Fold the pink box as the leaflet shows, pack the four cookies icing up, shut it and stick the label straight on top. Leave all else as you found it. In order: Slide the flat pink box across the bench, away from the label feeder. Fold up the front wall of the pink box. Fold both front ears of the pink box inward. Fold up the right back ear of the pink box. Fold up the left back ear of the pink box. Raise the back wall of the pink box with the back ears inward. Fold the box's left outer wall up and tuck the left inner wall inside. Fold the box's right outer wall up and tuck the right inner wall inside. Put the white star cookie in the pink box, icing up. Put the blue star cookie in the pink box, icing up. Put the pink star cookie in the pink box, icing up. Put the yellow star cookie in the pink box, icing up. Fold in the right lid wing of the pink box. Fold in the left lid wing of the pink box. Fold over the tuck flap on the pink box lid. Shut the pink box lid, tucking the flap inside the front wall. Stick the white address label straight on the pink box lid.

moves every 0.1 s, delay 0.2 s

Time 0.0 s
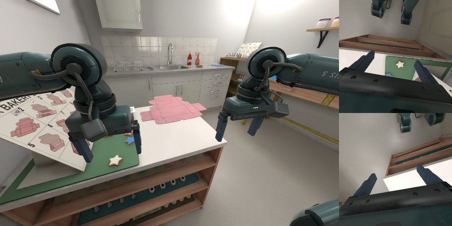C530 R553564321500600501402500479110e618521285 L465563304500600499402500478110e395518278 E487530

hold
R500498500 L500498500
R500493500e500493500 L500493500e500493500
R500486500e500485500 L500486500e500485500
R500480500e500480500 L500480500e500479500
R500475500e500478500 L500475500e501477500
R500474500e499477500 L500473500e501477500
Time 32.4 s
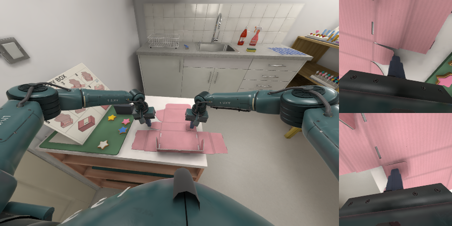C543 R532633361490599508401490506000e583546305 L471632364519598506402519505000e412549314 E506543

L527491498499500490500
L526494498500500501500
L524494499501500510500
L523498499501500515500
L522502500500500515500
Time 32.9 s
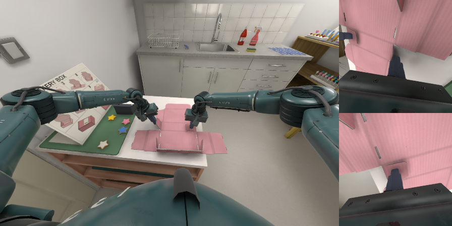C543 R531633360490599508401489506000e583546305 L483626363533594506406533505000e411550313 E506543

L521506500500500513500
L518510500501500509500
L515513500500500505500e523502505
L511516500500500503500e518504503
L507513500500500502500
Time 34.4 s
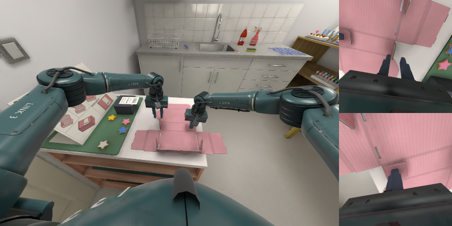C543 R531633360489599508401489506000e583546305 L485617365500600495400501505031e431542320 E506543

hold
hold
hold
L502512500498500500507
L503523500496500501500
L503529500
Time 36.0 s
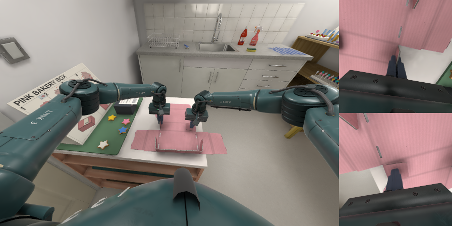C543 R532630360489599508401489506000e584545305 L487630365500600491400500505002e437550320 E506543

R509470496496500496530 L500501500501500500500
R509473493496500495500 L500500499505499500500
R507478490496500495540 L500499499509499499500
R506486484496500497533 L500498498511500499500
R505493480495500498500 L499498498512500499500
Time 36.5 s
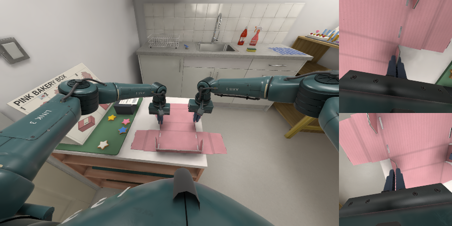C543 R536615358496600502400496505009e586536304 L487630365499600494400500505002e436549320 E506543

R504498486 L499497497515500500500
R501499495 L499497495518500499500
L500497494520500499500e485485497
L500497494520500499500e488487497
L500497494521500499500e492493498
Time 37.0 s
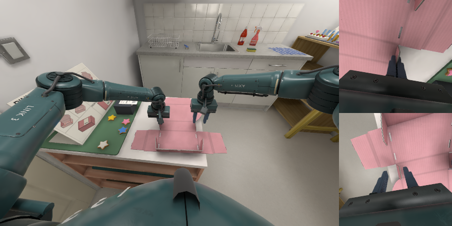C543 R538611351499600497400500505042e589532302 L487628363501598518400500505002e427543319 E506543

L499497494521500499500e493498498
L499498494520500499500
R500502500e499498500 L499498494519500499500
R500509501 L500499497513500499500
R500518500
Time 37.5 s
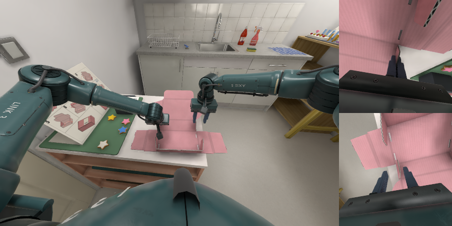C543 R538611351499600497400500505042e589532302 L487625359503583555400500505002e422540318 E506543

R500523500
R500522500
R500522500 L500500500
R500521500500500500479
R500514500
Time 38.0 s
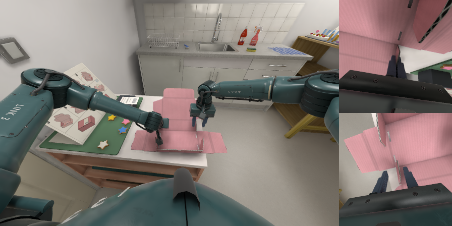C543 R538620351499600497400499505042e587536303 L487625359503579561400501505002e422541318 E506543

R500507500500500500460
R500502500
R499502500
hold
R500501500
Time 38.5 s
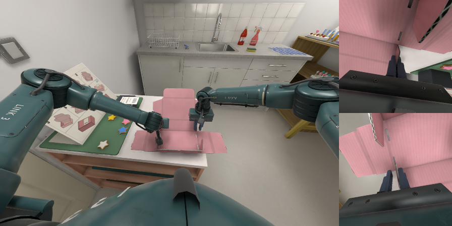C543 R538626351499600497400499505014e586540304 L487625359503579561400501505002e422541318 E506543

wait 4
L501500500
hold
hold
L500499499501501500519
L498498498501501500540
L497496496
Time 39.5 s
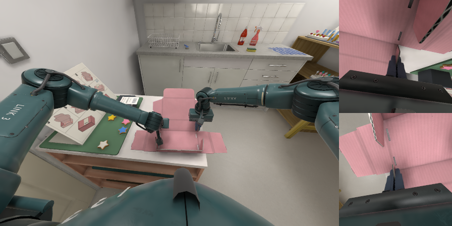C543 R538626351500600497400500505002e586540304 L487625359503579561400500504002e422541318 E506543

L496494493502500500500
L496494484504500500500
R500501500502500500500 L496497475506500500500
R500502499509500499500 L497506473507500499500
R500502497517500499500 L498514476507500499500
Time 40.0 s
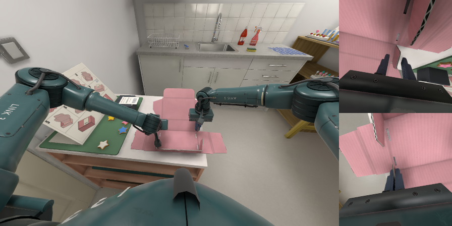C543 R538626351499600496400500505002e586540304 L485623353504576564400500505042e419541317 E506543

R501503496521500499500 L499517485505500500500
R500503496521500499500 L500516495
R500503495520499498500e510498495 L500513503
R500503496520499498500e511507495 L500509507
R500504496520500498500 L500509509
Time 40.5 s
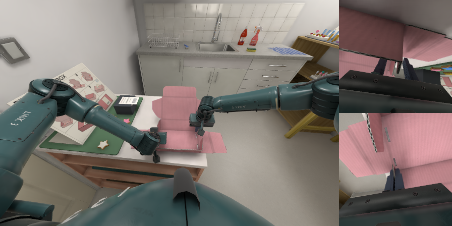C543 R538627349501596527400499505002e593535300 L484630345504571571400500505042e421549317 E506543

R500504497521500498500 L500509512
R500504498520500498500 L499508508
R501504499519500499500
R500503499517499499500
R500503499513500499500
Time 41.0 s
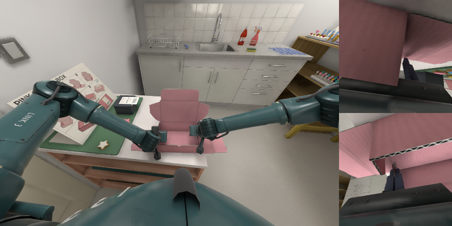C543 R538630347502583556400500505002e596541299 L485632349504571570400500505042e421549317 E506543

R500503500507500499500
R500505501504500499500 L499501501
L498493499500500500500
L497483496498500500500
R501504501 L495472492493500501500
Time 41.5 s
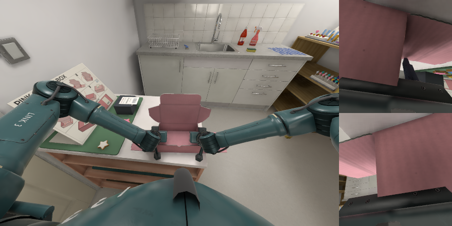C543 R537631346502572569400499505002e597547299 L485632349504571570400500505042e421549317 E506543

L490467488488500501490
L480470488484500501500
L469479490481500501477
L459490494480500501500
L453500497480500501485
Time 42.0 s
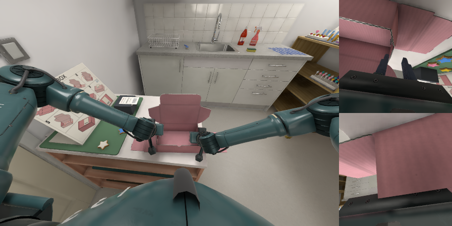C543 R537631346502572569400499504002e597547299 L478617344503584555400500505027e408533312 E506543

L451509498480500501500e464502474
L453515497481500501492e471510478
L461521497482500501500
L470525497484500501500
L483529499485500502500
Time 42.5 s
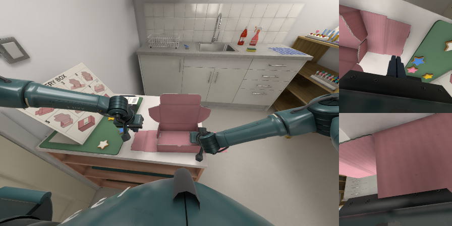C543 R538631346502572569400499504002e597547298 L456619342502597525400501505000e393533301 E506543

L492529500487500501500
L499519500492500501500
hold
R501504501503500499500
hold
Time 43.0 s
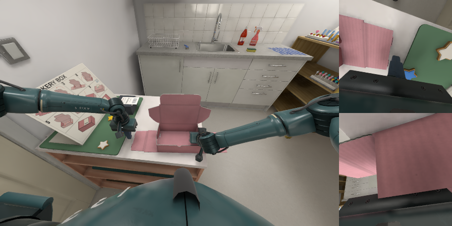C543 R537631346502572569400499505002e597547298 L447633341500600500400500505000e395539303 E506543

hold
hold
hold
L499500501
hold
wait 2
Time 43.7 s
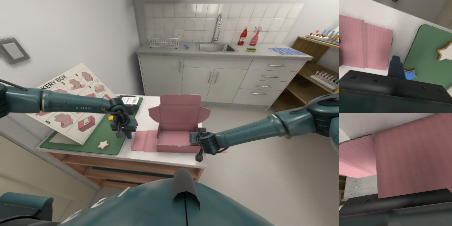C543 R537631346502572569400499504002e597547299 L447632341500600500400500505000e395539303 E506543

L501506497500499500500
L502511494500497500500
L503512495
L503509498
L504506500
L506504500
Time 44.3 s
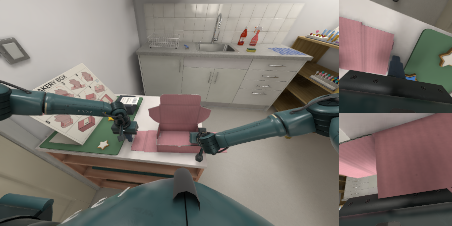C543 R537631346502572569400499504002e597547299 L448636339500600501400500502000e395540304 E506543

L509504500499499499500
L512503500
L512497500500500493500
L510490500500500486500
L512485500500501478500
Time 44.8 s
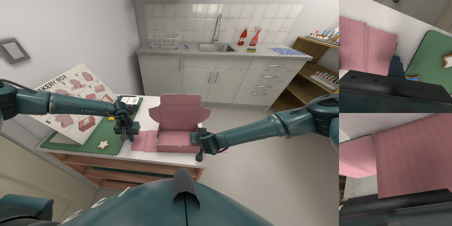C543 R538631346502572569400499504002e597547299 L450636339500600500400500501000e397541305 E506543

L515484500500501474500
R497504501 L520485500500500476500
L524486500500500481500
L529489500501500492500e505497506
L532494499500500502500
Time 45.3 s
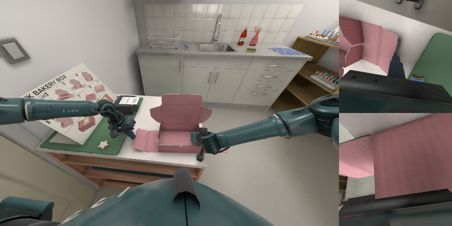C543 R539631346504573569400499506002e598547298 L454629339535594499406535501000e386543295 E506543

L530499500500500512500
L521501500500500518500
L512508500501500521500
L502516501500500520500
L494521501500500515500
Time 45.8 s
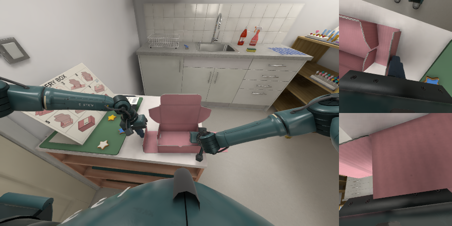C543 R538631346503572569400499505002e597547299 L467627339516599500401516501000e400538307 E506543

L490521500500500509500
L492514499
hold
hold
hold
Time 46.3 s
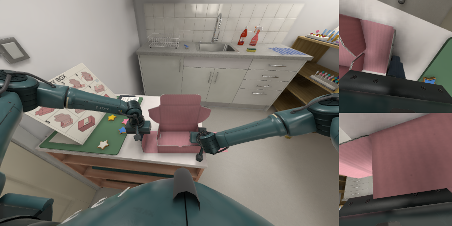C543 R538631346502572569400499504002e597547298 L464634339501600500400501501000e406539311 E506543

L500501501
L501502500
L502505497
L503507496500499501500
L505505497
L507503499
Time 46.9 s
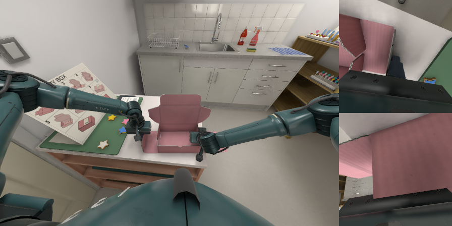C543 R538631346502572569400499504002e597547298 L464635338501600500400501501000e407540312 E506543

L508503499
L509499499499500498500e504497502
L510491499499500496500
L511484500500501493500
L513482500500501489500
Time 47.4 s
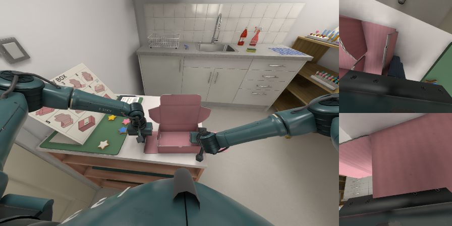C543 R538631346502573569400499504002e597547298 L466636338500600500400500499000e408539312 E506543

L516481502501501488500
L520480502501501489500
L524482501
L526487500500500500500
L527492500499501507500
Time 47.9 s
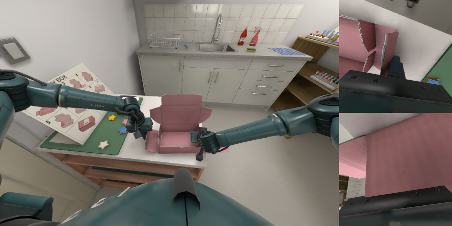C543 R539631346504573568400500507002e597547299 L471626338515599501401515500000e403537310 E506543

L523494501500501512500
L517495500500500511500
hold
L502500501
L500500501500500500500
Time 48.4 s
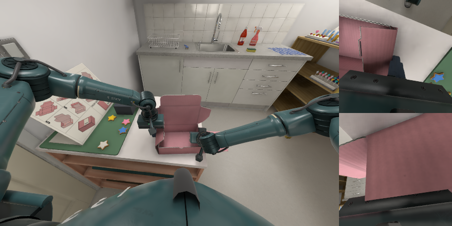C543 R538631346503572569400499505002e597547299 L482622337501600500400501500000e417534316 E506543

hold
hold
L498493501509499499511
L496486502518497498540
L495486504522497495540e486483491
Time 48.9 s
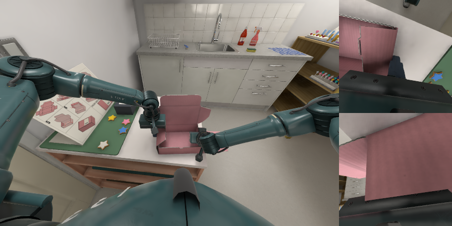C543 R538631346503572569400499505002e597547298 L482622337500600501400500500000e417532316 E506543

L494492507523497492540e482492490
L495498509523497489540e478506490
L498501509523497487540
L501505509520496485540
L503508509516496484537
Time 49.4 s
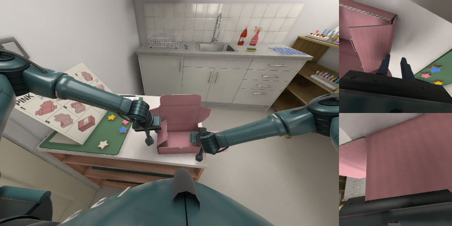C543 R538631346503572569400499505002e597547299 L479616340510592538401512497034e409529312 E506543

Re499505500 L504509507511497485500e480536488
L505509505507498487500e478541484
L506508504505498489495e481544482
L510505504503499493500e494531491
L513501504501499498476
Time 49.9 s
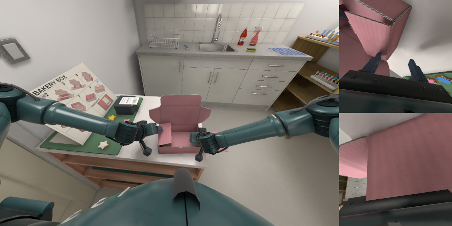C543 R538631346503572569400499506002e597547298 L481620343531573561409541498080e395551303 E506543

L514500503
L514502501499500501480
L512503501
L509503501499500504492
L505506501499500511500
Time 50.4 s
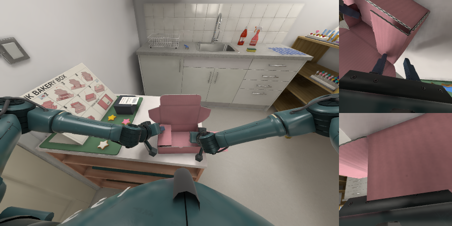C543 R538631346503572569400499505002e597547298 L488619343534570563411546498038e400554306 E506543

L504508501499500516496
L502511500499500519500
L502514500499501519497
L501518500498501517500
L501521500498501515500
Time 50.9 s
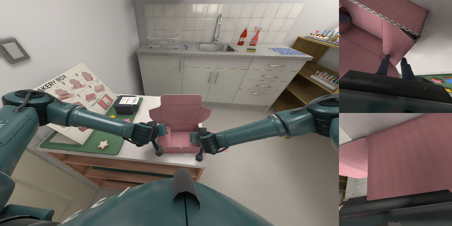C543 R538631346503572569400499506002e597547299 L489621344519575563404527497031e409552312 E506543

L500524500498500512500
L499522500498500509489
L497515500
L497510499498501501490
L496508499498500500491
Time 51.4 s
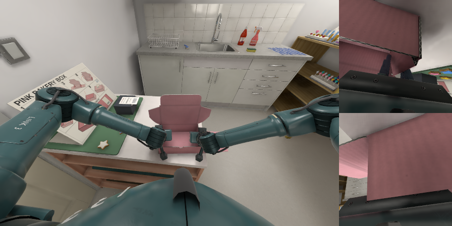C543 R538631346503572569400499505002e597547299 L489628344499578563400501497021e422554317 E506543

L497505499
L498504499499500500497
L498505500
L499508500
L499510500
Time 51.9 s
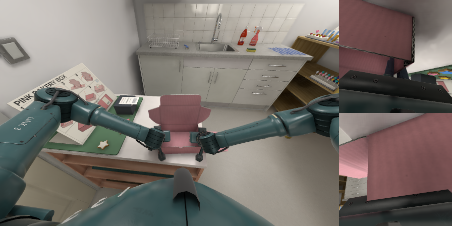C543 R538631346503572569400499505002e597547299 L487629344498578562400500497009e420554316 E506543

hold
hold
L499513500
L499515500
L499518500
L499521500
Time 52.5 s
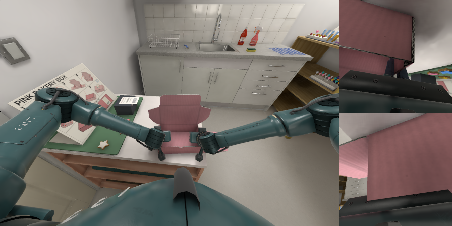C543 R538631346503572569400499505002e597547299 L487630344498578562400500497008e420554317 E506543

L499524500
L499526500
L499527500
L498527500498500501510
L497528500498500504500
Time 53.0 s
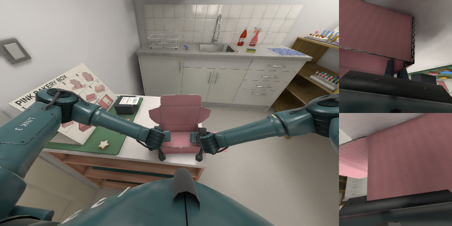C543 R538631347503572569400499505002e597548299 L487630345499578563400500497009e421554317 E506543

L496517504500499507500
L495515504501499506500
hold
hold
R500502502503499499510 L498509504504499500500
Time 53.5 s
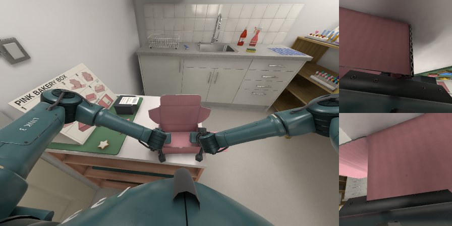C543 R538631346503572569400499505002e597547299 L487633343495580559400495499019e423555317 E506543

R500500502503499499520 L499504504504499498497
R500498502 L499499504503499497500
R499495501 L499496503502499497491
R499480499 L500496503
R500466496500500500500 L500498501502500500497
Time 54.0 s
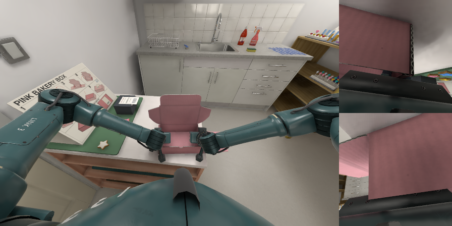C543 R538630346503571570400500504022e597547298 L487632343498580560400499498011e420555316 E506543

R503464494498501500500 L500499500501500500500
R506471494496501501492
R511482494491501501500
R516491494487502501492e510478490 L500501501
R519498494485502501500 L496501503500501500500
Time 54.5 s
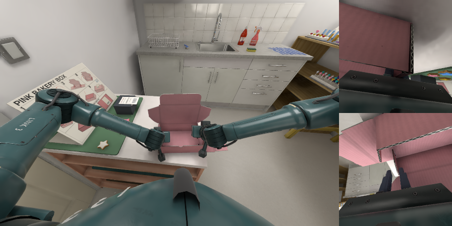C543 R539616343503573568400500505017e601537296 L487631343498579561400500497009e420555316 E506543

R521501494483502501493 L492500506500502500500
R521503494482502501500 L487500510500503500500
R520505494482502502500e510498491 L484500513500504500500
R519510495480502502500e510507493 L482500514500504499500
R518514495479501502500e506510497 L481500515500505499500
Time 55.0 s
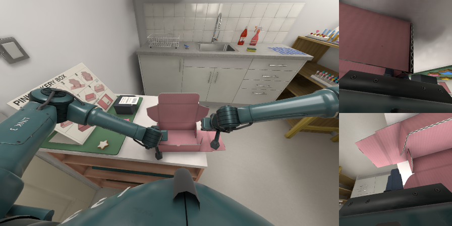C543 R550614340504590542400500509000e609528289 L482631347500579561400500501009e415552314 E506543

R517517496479500502500 L480501515500505500500
R514519497480500502500 L482500514501504500500
R510522498484500502500 L486500511501503500500
R507524499489500502500 L490500508500502500500
R504522499 L494500504
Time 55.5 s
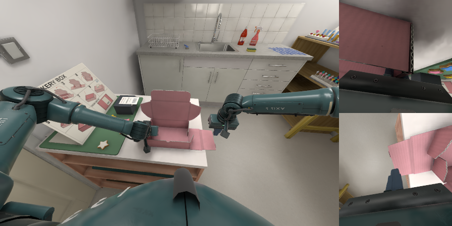C543 R558621338501599510401500511000e609533289 L474631354505579562400500509009e407550311 E506543

R501518499
R499510500
hold
R500500500
hold
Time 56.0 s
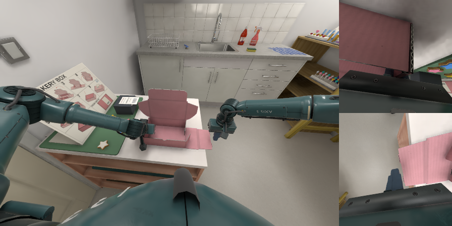C543 R560631338499600500401499511000e607539291 L470631356506579561401500510009e404549309 E506543

R498499500501500500500
R487493499507500499500
R474486499513501498500
R467483498516501498500 L500500500500501499500
R465485497516500498500e486487509
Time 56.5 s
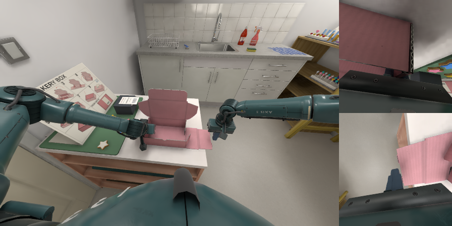C543 R558630338500600505401499511000e607538291 L470631356506579561401500510009e404549309 E506543

R464490496514500498500e481491513 Le502496502
R462494497512500499500
R463497497509500499500
R465499498507500500500
R469499500504501500500
